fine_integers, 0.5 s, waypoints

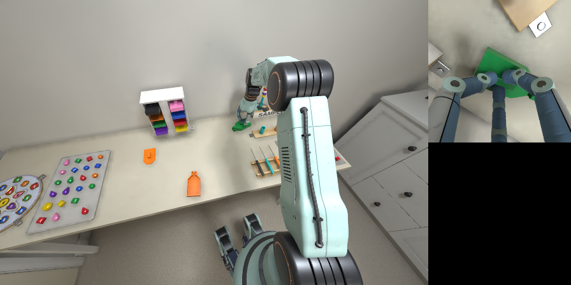R 543 -195 35, -2 4 -100, -20 98 5, 9, tips 0 -12 145, 12 5 146, -12 5 146. Base. Camera 49 182 612, 57 -22 -79, -37 -93 0
54320,-19525,3504,3128,-31146,-718,911,0,-1203,14548,1164,544,14642,-1157,546,14636,0,0,0

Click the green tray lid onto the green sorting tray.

54183,-18092,4499,1931,-31215,-759,0,0,-535,14241,-33,-55,14021,20,-33,14024,-18,5,5
